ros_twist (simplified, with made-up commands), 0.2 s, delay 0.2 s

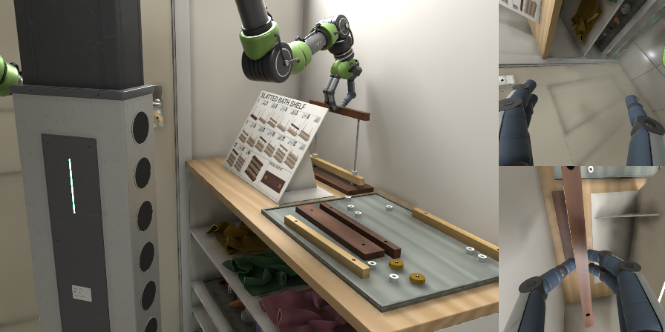R 577 -428 246, -10 12 -99, -65 74 16, 12, tips 0 -16 145, 12 14 147, -12 14 146. L 237 193 66, 75 -13 -64, -63 11 -77, 126, tips 0 75 145, 12 -74 147, -12 -74 147. Base. Camera -929 -583 475, 92 27 -28, 29 -96 2

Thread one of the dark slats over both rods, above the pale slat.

right_twist: {linear: {x: 0.001, y: 0.001, z: -0.011}, angular: {x: 0.00, y: 0.00, z: 0.00}}
right_gripper: {position: 0.000}
right_thumb: {thumb_x: 0.000, thumb_y: 0.000, thumb_z: 0.000}
right_index: {index_x: 0.000, index_y: 0.000, index_z: 0.000}
right_middle: {middle_x: 0.000, middle_y: 0.000, middle_z: 0.000}
left_twist: {linear: {x: 0.000, y: 0.000, z: 0.000}, angular: {x: 0.00, y: 0.00, z: 0.00}}
left_gripper: {position: 0.126}
left_thumb: {thumb_x: 0.000, thumb_y: 0.000, thumb_z: 0.000}
left_index: {index_x: 0.000, index_y: 0.000, index_z: 0.000}
left_middle: {middle_x: 0.000, middle_y: 0.000, middle_z: 0.000}
cmd_vel: {linear: {x: 0.000, y: 0.000}, angular: {z: 0.00}}
